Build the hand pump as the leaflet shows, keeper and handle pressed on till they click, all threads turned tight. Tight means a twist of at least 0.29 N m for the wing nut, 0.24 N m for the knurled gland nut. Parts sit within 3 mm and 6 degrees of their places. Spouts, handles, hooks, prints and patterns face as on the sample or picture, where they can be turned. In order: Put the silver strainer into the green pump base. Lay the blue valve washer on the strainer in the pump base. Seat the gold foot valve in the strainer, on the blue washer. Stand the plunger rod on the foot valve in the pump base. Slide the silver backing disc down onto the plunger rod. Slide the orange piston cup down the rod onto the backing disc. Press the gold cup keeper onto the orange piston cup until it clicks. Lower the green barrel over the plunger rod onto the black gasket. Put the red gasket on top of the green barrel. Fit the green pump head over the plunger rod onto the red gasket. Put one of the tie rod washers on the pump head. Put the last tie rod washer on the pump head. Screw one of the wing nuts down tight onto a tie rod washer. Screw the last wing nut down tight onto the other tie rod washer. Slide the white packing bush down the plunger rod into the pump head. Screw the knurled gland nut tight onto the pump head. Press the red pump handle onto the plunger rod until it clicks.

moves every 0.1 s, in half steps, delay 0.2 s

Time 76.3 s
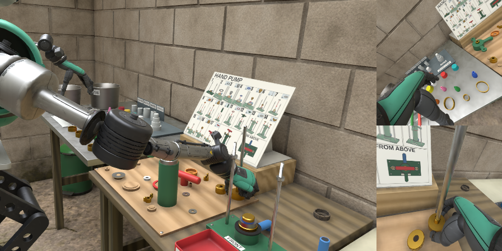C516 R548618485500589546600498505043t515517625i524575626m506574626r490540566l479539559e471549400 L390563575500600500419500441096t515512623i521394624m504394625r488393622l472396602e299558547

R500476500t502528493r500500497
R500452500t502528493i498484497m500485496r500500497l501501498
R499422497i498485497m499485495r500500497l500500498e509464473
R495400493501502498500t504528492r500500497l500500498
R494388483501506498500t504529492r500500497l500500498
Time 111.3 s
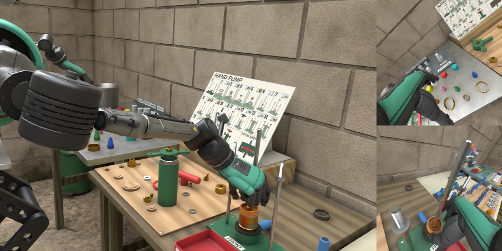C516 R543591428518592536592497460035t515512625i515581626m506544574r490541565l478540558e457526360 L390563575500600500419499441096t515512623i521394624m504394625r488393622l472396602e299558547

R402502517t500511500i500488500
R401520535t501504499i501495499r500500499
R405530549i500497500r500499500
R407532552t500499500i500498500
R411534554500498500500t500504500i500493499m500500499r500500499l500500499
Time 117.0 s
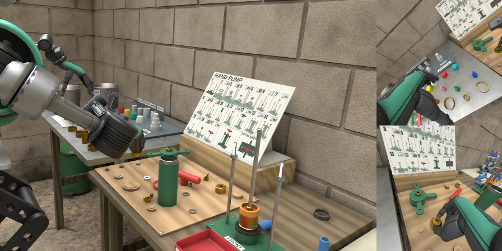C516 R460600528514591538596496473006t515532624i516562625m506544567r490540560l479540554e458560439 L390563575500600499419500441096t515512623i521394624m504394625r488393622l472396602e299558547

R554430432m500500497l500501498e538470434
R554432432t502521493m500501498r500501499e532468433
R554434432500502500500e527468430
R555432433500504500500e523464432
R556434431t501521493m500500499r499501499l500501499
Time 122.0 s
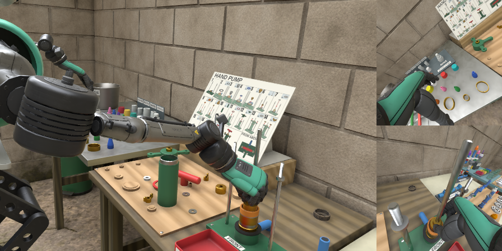C516 R544593429517591537594496467005t515533624i515562625m507545563r490543556l478542551e456528359 L390563575500600500419500441096t515512623i521394624m504394625r488393622l472396602e299558547

R498522499
R500522500
R500522500
hold
hold
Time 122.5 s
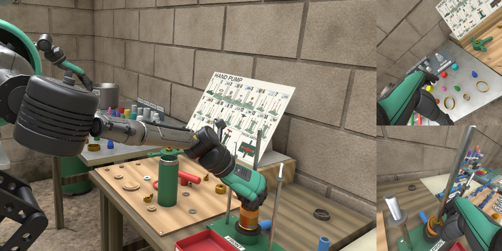C516 R544595429518591538594495466005t516533624i515562625m507545562r490543556l478542551e457528359 L389563575500600500419500441096t515512623i521394624m504394625r488393622l472396602e299558547

R498510499499500502500
R498504499500500500500t503532485i506467484
R501502498t501511497i502488497
Rt500499500i499500500
Rt500499500i499501500
Rt500499500i500502500
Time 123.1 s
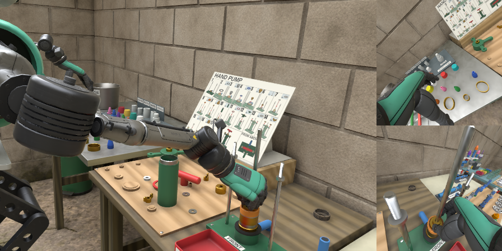C516 R544595429519591538594495467006t516532624i516563625m507545562r490543556l478542551e456528359 L390563575500600500419500441096t515512623i521394624m504394625r488393622l472396602e299558547

Rt500499500i500502500
Rt499494500i500505500m500500502r500499501l500499501
Rt499493500m500499506r500500503l500500503
Rt499493500i500502500m500498507r500498506l500499504
Rt498494500m500499507r500499503
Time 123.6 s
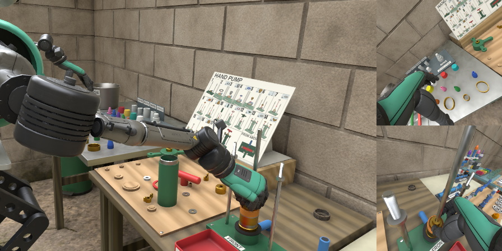C516 R544596428518591538594495466013t516528624i515568625m507545563r490543557l478542552e456528359 L390563575500600500419500441096t515512623i521394624m504394625r488393622l472396602e299558547

R497496501i500499500m500500506r500497504l501497504
R497478501t498496501m500501504r500498504l501498503
R495458497t499498501m500500502l501499503
R482440487t500502500m500500501r500500502
R465428480500496500500r500501501l500500501
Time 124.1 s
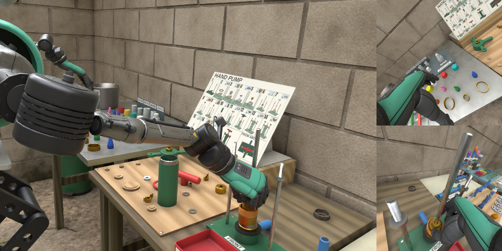C516 R544592428518591538594495466019t514522624i515569625m507543573r490539564l479539558e456527358 L390563575500600500419500441096t515512623i521394624m504394625r488393622l472396602e299558547

R446422489500486500500t501503500r500501501l500500501
R432426505500478500500
R429434523500470500500t500501500
R427444538499466502500t500497500i500503500
R429452547501464503500t500491500i500509500
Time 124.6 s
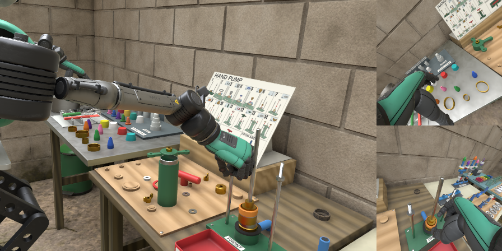C516 R531573427515591539597494477016t515525624i515569625m507543574r490540566l478539559e447514350 L390563575500600500419500441096t515512623i521394624m504394625r488393622l472396602e299558547

R432458549501462503500t500486500i500514500
R437468553500462500500t500484500i500516500
R441476558500462500500
R444486565501462503500
R446496568501462503500
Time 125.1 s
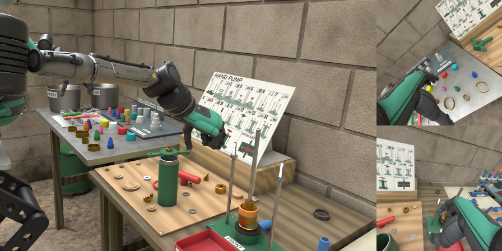C516 R512562440501591541599494511040t515509624i515585626m507543574r490540566l478539560e440507347 L390563575500600500419500441096t515512623i521394624m504394625r488393622l472396602e299558547

R452508574500462500500
R455518578500464500500
R457530582500464500500
R459540578502466501500
R470554559502472501500
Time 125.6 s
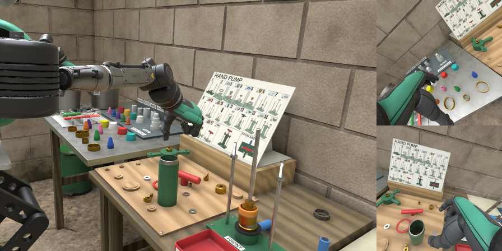C516 R498564460486591538589495544045t515506624i515588625m507543574r490540566l478539560e448514351 L390563575500600500419500441096t515512623i521394624m504394625r488393622l472396602e299558547

R483564534500480500500
R493556512500488500500
R499540502500494500500
R500520500
R500506500
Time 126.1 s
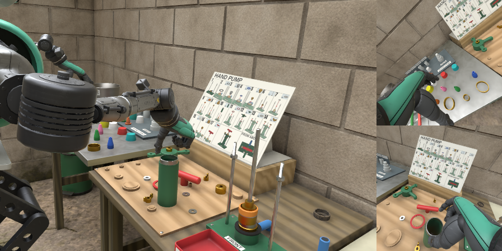C516 R492578471478591534579496562045t515506624i515588625m507543574r490540566l478539560e456526359 L390563575500600500419500441096t515512623i521394624m504394625r488393622l472396602e299558547

hold
hold
R498482499
R498462499
R500440500
R500432500
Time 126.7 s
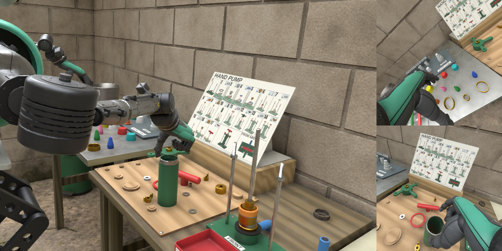C516 R492579471478591534578496562045t515506624i515588625m507543574r490540566l478539560e456527359 L390563575500600500419500441096t515512623i521394624m504394625r488393622l472396602e299558547

R502450501499500502500
R502484501
R502532501
R500570500499500502500
R498574499
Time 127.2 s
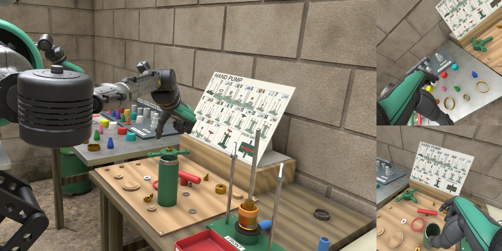C516 R492566471477591534579497562045t515506624i515588625m507543574r490540566l478539560e456524359 L390563575500600500419500441096t515512623i521394624m504394625r488393622l472396602e299558547

R498562499
R500548500
R500538500
R500532500
R500528500e502502504
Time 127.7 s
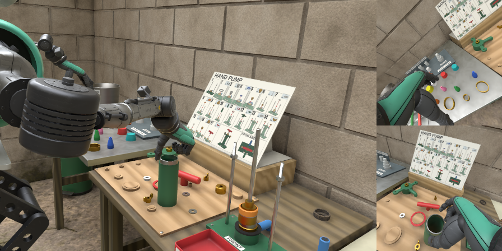C516 R492583471476591533578498562045t515506624i515588625m507543574r490540566l478539560e457528360 L390563575500600500419500441096t515512623i521394624m504394625r488393622l472396602e299558547

R500516500
R500502500
hold
Rt500503500i500498500
Rt500506500i500495500
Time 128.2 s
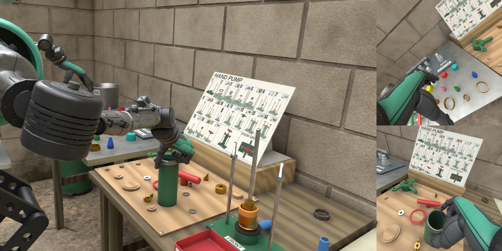C516 R492589471476591533578498562045t515506624i515588625m507543574r490540566l478539560e457529360 L390563575500600500419500441096t515512623i521394624m504394625r488393622l472396602e299558547

hold
Rt500504500i500495500
Rt500504500i500495500
Rt500499500i499500500
Rt501514499i501485499m500500499r500500499l501500499
Rt502530494i503470494m500500497r500500497l501500497
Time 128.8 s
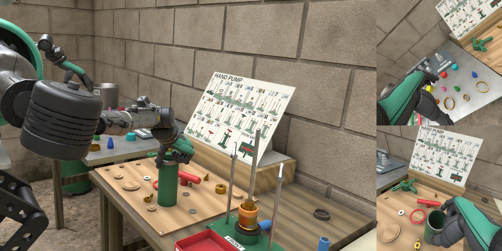C516 R492589471477591533578498562037t515511624i515583626m507543574r490540566l478539560e457529360 L390563575500600500419500441096t515512623i521394624m504394625r488393622l472396602e299558547

R500496500t504542488i505458487
R500478500m500500497r500500497l501500497
R500454500t504543486i506457485m500500497r500500497l501500497
R501426498500508500500i507457486m500500497
R503406495500514500500m500500497r500500497l500500498
R510396490500520500500
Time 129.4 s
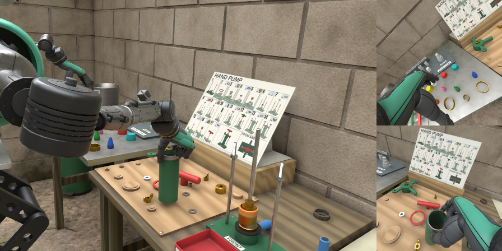C516 R492583471477591533579498561033t515514624i513581625m507543569r490540561l479539555e457528360 L390563575500600500419499441096t515512623i521394624m504394625r488393622l472396602e299558547

R521394484500526500500i505456485m500500497r500501497l500501498
R529398478500530500500
R535400472500532500500
R539402469500534500500m500501498r500501498l500501499
R541404466499536502500
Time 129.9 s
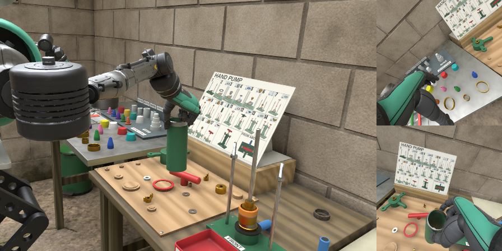C516 R498556467485591538591498541033t514515624i517581626m507543565r490541558l479540552e455522357 L390563575500600500419500441096t515512623i521394624m504394625r488393622l472396602e299558547

R544408463499536502500
R545412462500536500500t506542486m500501499r499502499l500501499
R550416457500536500500
R552418454498536499500
R555424449498534499500e523498527
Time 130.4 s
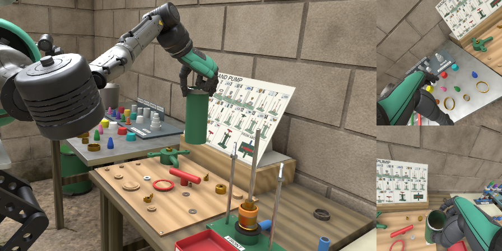C516 R510531457498591541600499508033t513515624i517581626m507545563r490542556l478542551e458521360 L390563575500600500419500441096t515512623i521394624m504394625r488393622l472396602e299558547

R559428446500530500500e522494526
R563434444500526500500t507542486e520492525
R565440440498524499500
R570450439498518499500
R572468440498510499500
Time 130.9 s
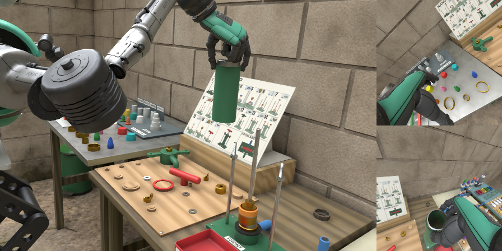C516 R527512442509591540598500479033t515514624i517581626m507545563r490543556l478542551e464520367 L390563575500600500419500441096t515512623i521394624m504394625r488393622l472396602e299558547

R567506449
R553546461
R528580479
R508598493
R498604499
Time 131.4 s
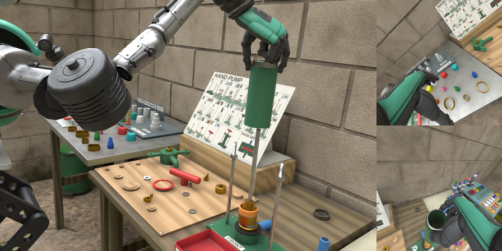C516 R544515429511592539596500473033t516515624i517581626m507545563r490543556l478542551e465520369 L390563575500600500419500441096t515512623i521394624m504394625r488393622l472396602e299558547

R497602501
R497602501
R498602499
R498594499
R498580499
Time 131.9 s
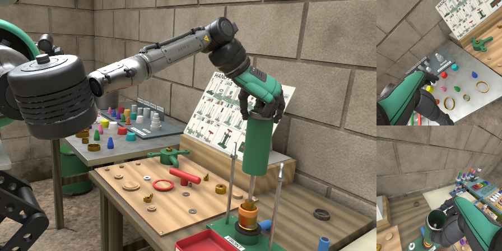C516 R544544429512592538596499473034t516514624i517581626m507545563r490543556l478542551e456520358 L390563575500600500419500441096t515512623i521394624m504394625r488393622l472396602e299558547

R498558499
R498536499t506542486
R498516499
hold
hold
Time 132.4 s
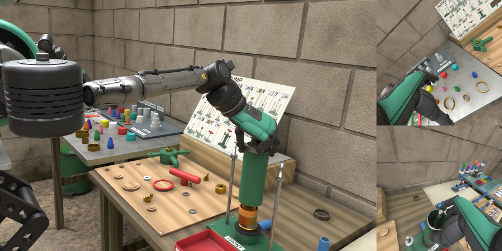C516 R544561429512592538596499473034t517514625i517581626m507545563r490543556l478542551e454520356 L390563575500600500419500441096t515512623i521394624m504394625r488393622l472396602e299558547

hold
hold
hold
R497494501
hold
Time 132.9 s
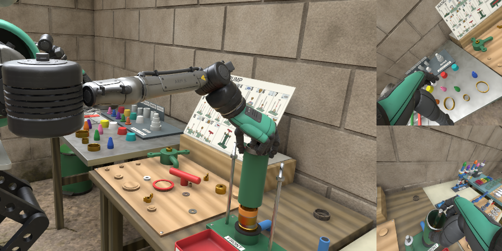C516 R544562429512592538596499473034t517514625i517581626m507545563r490543556l478542551e454520356 L390563575500600500419500441096t515512623i521394624m504394625r488393622l472396602e299558547

R498494499
hold
hold
R497502498t504544485i504455484
R497508498t504545484i504454483
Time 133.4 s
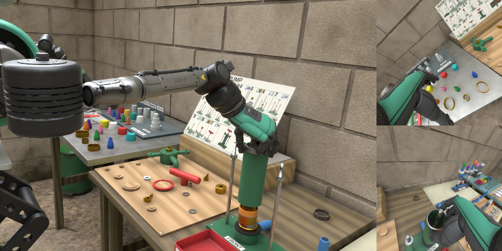C516 R544561429512592538596499473034t517514625i517581626m507545563r490543556l478542551e454520356 L390563575500600500419500441096t515512623i521394624m504394625r488393622l472396602e299558547

R497510498499500497500
R497508498
R496506500
R497504501
R498506499
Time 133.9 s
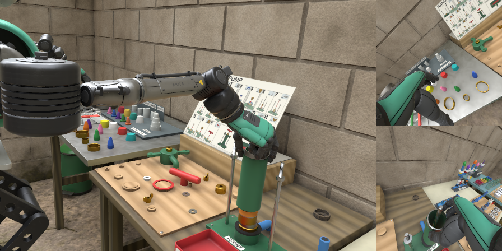C516 R544564428513592538596498473033t518515625i514581625m507545563r490543556l478542551e453520355 L390563575500600500419500441096t515512623i521394624m504394625r488393622l472396602e299558547

R498512499t501545484i507453483
R500518500
R500528500
R502534501
R503540499
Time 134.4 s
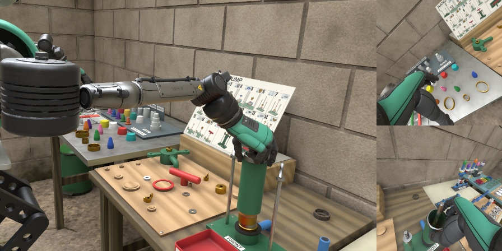C516 R544567428513591538596497473033t518515624i516582625m507545563r490543556l478542551e453520355 L389563575500600500419500441096t515512623i521394624m504394625r488393622l472396602e299558547

R503542499
R504542498
R504538498
R503536499
R501534498
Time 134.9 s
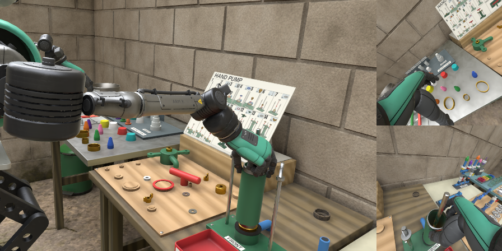C516 R544575428513591538596497474033t518515624i516582625m507545563r490543556l478542551e454522356 L389563575500600500419500441096t515512623i521394624m504394625r488393622l472396602e299558547

R501532498
R501532498
R501532498
Rt500545484
Rt501545484
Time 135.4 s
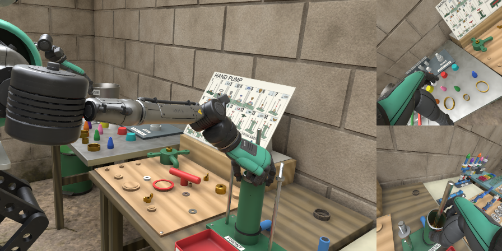C516 R544580429514591539596497474033t518515624i516582625m507545563r490543556l478542551e454523356 L389563575500600500419500441096t515512623i521394624m504394625r488393622l472396602e299558547

R503528499
hold
R501526498
R501512498499500502500
R499504497500500500500t501535490i503463490
R498502499t500512498i500486499
R498502499t500499500i500501500
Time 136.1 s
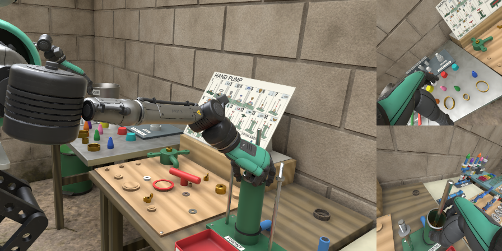C516 R544580429514591539596497474033t518516624i517583625m507545563r490543556l478542551e454523356 L389563575500600499419500441096t515512623i521394624m504394625r488393622l472396602e299558547

Rt500499500
Rt500499500i500502500
Rt500499500i500501500
Rt499494499i500505500m500499502r500499501l500499501
Rt498491500i499508500m500499505r500499502
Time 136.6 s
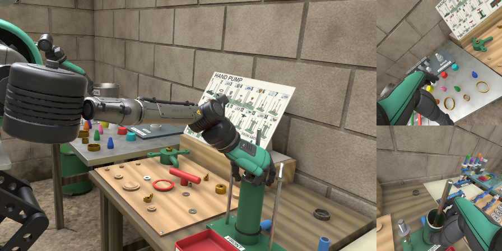C516 R544580428514591539596496474037t519513624i517586625m507545563r490543556l478542551e454523356 L390563575500600500419500441096t515512623i521394624m504394625r488393622l472396602e299558547

Rt497494500i498505500m500500506r500498506l501498505
Ri499500500m500500506r500499504l501499504
R500496500t498501500i499497500m500500506l501498504
R500476500i500496500m500499505r500498503l501498503
R496454500t500497500i500501500r500498504l501499503
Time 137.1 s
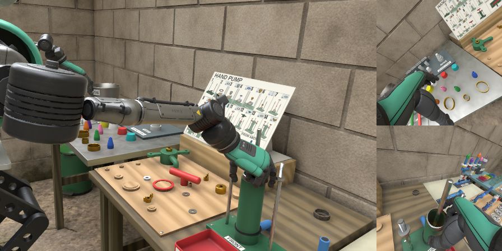C516 R544580428514591539596497474047t516505624i515591625m507544570r490541561l478540555e454523356 L390563575500600500419500441096t515512623i521394624m504394625r488393622l472396602e299558547

R473440491t500493500i500505500
R445438484r500500502
R420442486r500501501l500501501e448444465
R406454499500500500500t500499500r500501501
R406482526
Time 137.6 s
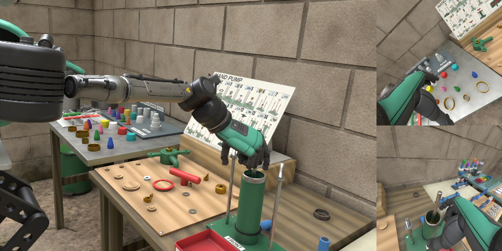C516 R536567426514591539596496473054t515500624i515594625m507543574r490539565l479538559e449515352 L390563575500600500419499441096t515512623i521394624m504394625r488393622l472396602e299558547

R413512554
R426530575
R436540583
R444546585
R447548587499500502500
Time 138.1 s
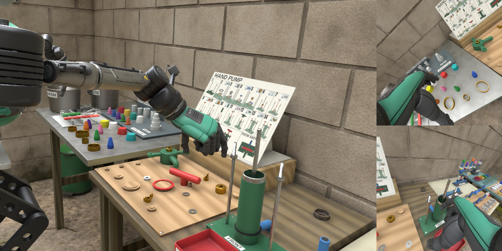C516 R513567439515591539596496473054t515499624i515594625m507543574r490540566l479539559e444511349 L390563575500600500419500441096t515512623i521394624m504394625r488393622l472396602e299558547

R452552587
R455554589
R458556589499500502500
R460556588e537580584
R463558587e528572588
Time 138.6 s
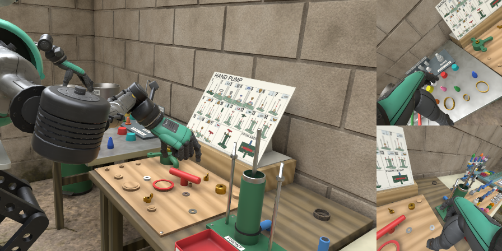C516 R499581462514591539596497473054t515499624i515594625m507543574r490540566l479539559e459532363 L390563575500600500419500441096t515512623i521394624m504394625r488393622l472396602e299558547

R466560587e518570589
R467564585e509566588
R469566581499500502500e499558585
R475568567e492548569
R481568549e488538549
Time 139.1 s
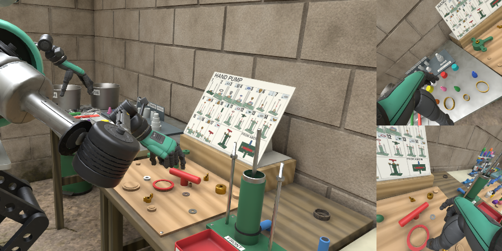C516 R490598486513592538596497473054t515499624i515594625m507543574r490540566l479539559e466552387 L390563575500600500419500441096t515512623i521394624m504394625r488393622l472396602e299558547

R489560523e489526526
R497542505
R501522498
hold
hold
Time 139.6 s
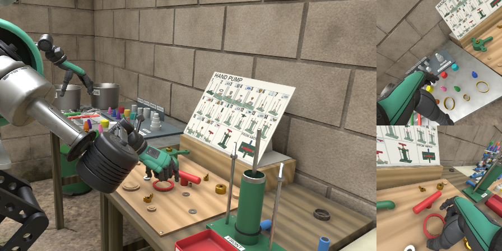C516 R486613495513592538596498473054t515499624i515594625m507543574r490540566l479539559e463561399 L390563575500600500419500441096t515512623i521394624m504394625r488393622l472396602e299558547

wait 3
R500500500
hold
R500502500
hold
hold
R502510501
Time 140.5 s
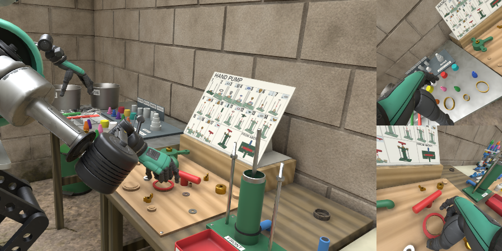C516 R487614495513592538596498473054t515499624i515594625m507543574r490540566l479539559e463561399 L390563575500600500419500441096t515512623i521394624m504394625r488393622l472396602e299558547

R502520501
R500522500
R500518500
R499510502
hold
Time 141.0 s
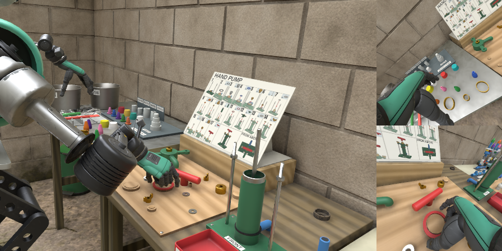C516 R487618495513592538596498473054t515499624i515594625m507543574r490540566l479539559e462563399 L390563575500600500419500441096t515512623i521394624m504394625r488393622l472396602e299558547

R500500500
Rt500504500i500496500
Rt500506500i500493500
Rt500506500
Rt500506500i500495500
Rt500504500i500496500
Rt500504500i500494500m500500498r500500498l500500498
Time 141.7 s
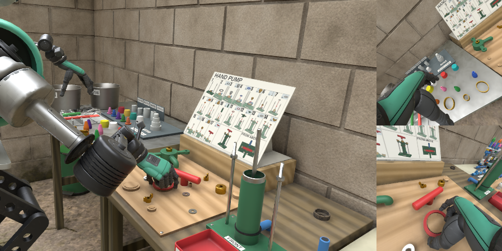C516 R487619495513592538596498473046t515505624i515588625m507543574r490540566l479539559e462563399 L390563575500600500419500441096t515512623i521394624m504394625r488393622l472396602e299558547

R500496500t500505500i500493500m500500497r500500497
R501480498m500500497r500500497l500500497
R503458495m500500497r500501498
R512438484r500501498l500501498
R523426469e519462467
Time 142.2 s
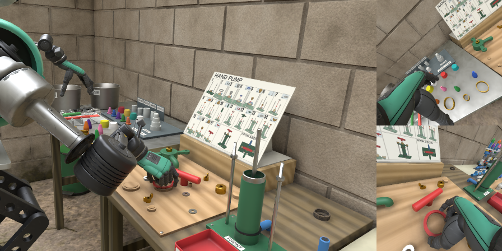C516 R487616495513592538596498473045t515505624i515587625m507544571r490540563l479539557e462563399 L390563575500600500419500441096t515512623i521394624m504394625r488393622l472396602e299558547

R530418460e520452458
R535416456e514450452
R536412454
R536412454
R537416452
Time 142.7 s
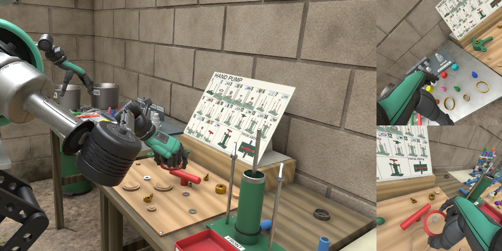C516 R494594485513592538596498473045t515505624i515587625m507543569r490541561l478540555e466553390 L390563575500600500419500441096t515512623i521394624m504394625r488393622l472396602e299558547

R537416452
R538416450
R541416450
R542420448
R546422445
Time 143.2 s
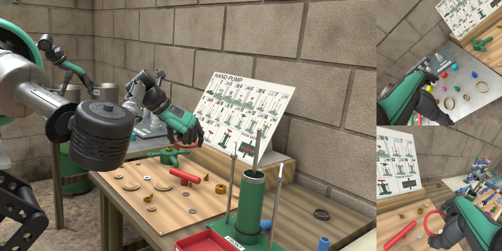C516 R504571472513592538596498473045t515505624i515587625m507543569r490541561l478540555e466540377 L390563575500600499419500441096t515512623i521394624m504394625r488393622l472396602e299558547

R549426443
R550428441
R554434439
R557438438
R559446435
